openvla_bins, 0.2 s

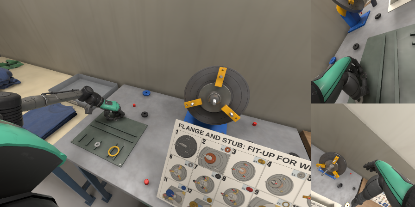R 335 -198 181, 1 76 65, 43 -59 68, 96, tips 15 -12 123, 21 106 124, 4 106 125, -13 107 122, -28 104 102. L -228 92 772, 2 76 65, -97 18 -18, 11, tips 17 -28 107, 18 -64 108, 6 -44 69, -9 -40 61, -21 -40 55. Base. Head 26 39. Camera 565, -1 -76 -65

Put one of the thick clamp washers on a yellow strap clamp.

128 128 128 128 128 128 255 128 128 128 128 128 128 128 128 128 128 128 128 128 128 128 128 126 126 128 128 128 0 128 126 127 128 129 127 128 128 126 128 127 126 128 128 126 128 128 128 128 128
